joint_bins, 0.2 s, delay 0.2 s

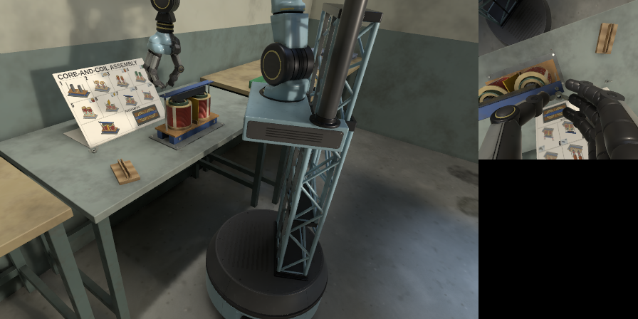R joints 50 12 44 133 -10 35 -41, 510 -69 1046, 6 4 -100, 75 66 7, 35, tips 0 -28 176, 30 21 176, 0 30 179, -30 20 176. Torso joints 533. Base. Camera 137 994 1394, 4 -85 -53, -99 -10 8

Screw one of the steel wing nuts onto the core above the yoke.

123 131 124 131 122 120 135 34 128 127 129 128 128 128 128 128 128 128 128 128 128 128 128 128
